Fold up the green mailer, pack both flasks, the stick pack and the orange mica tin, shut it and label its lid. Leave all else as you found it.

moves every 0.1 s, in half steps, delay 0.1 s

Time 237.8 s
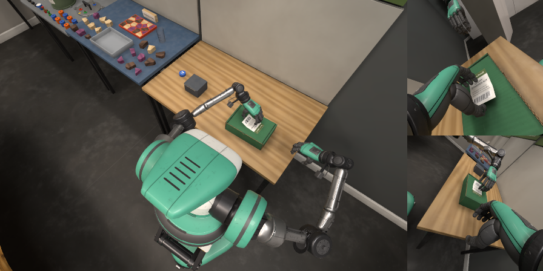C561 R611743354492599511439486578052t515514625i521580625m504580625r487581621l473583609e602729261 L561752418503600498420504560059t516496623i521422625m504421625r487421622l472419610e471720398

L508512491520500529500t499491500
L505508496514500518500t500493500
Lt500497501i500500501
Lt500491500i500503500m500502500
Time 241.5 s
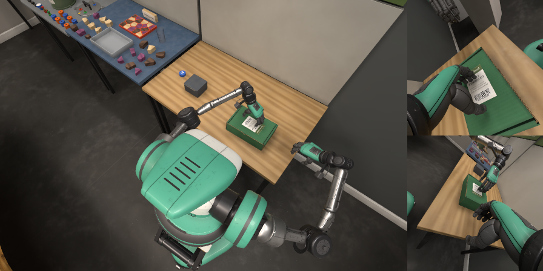C561 R611743354492599511439486578052t515514625i521580625m504580625r487581621l473583609e602729261 L561750416487599509421484560073t515497624i521410625m504409625r487409622l473411609e476716396

L515518487
L504518494e499502498
L500514500
Lm500498501
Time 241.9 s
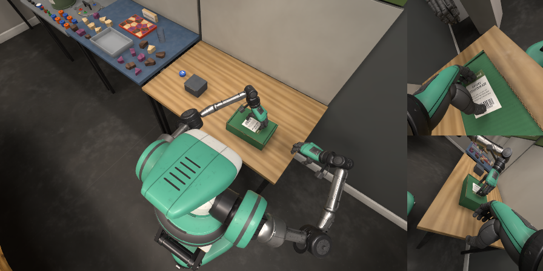C561 R611743354492599511439486578052t515514625i521580625m504580625r487581621l473583609e602729261 L564753413487599509421484560072t515497624i521410625m504411625r487409622l473411609e477716396

hold
Lm500497501
L497504503t500501500i500498500m500495501r500498500l499495498
L492468502t500507500i500492500m499488501r500493500l500494498
